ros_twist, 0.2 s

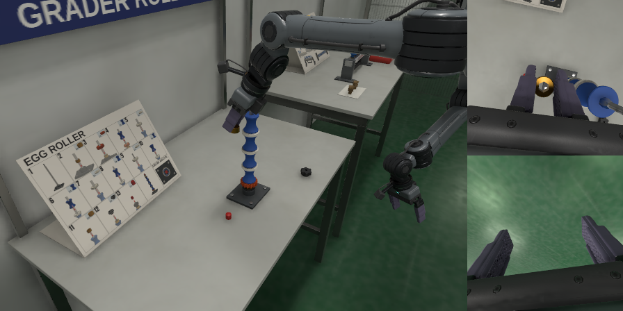R 84 62 640, -40 -8 -91, 69 -69 -24, 94. L 633 381 1040, 46 -6 -89, -14 -99 0, 26. Base. Camera 337 1112 1450, 31 -78 -55, -93 -37 0

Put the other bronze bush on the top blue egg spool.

right_twist: {linear: {x: 0.000, y: 0.000, z: 0.000}, angular: {x: 0.00, y: 0.00, z: 0.00}}
right_gripper: {position: 0.094}
left_twist: {linear: {x: -0.027, y: -0.108, z: 0.214}, angular: {x: 0.01, y: -0.03, z: -0.22}}
left_gripper: {position: 0.000}
cmd_vel: {linear: {x: 0.000, y: 0.000}, angular: {z: 0.00}}
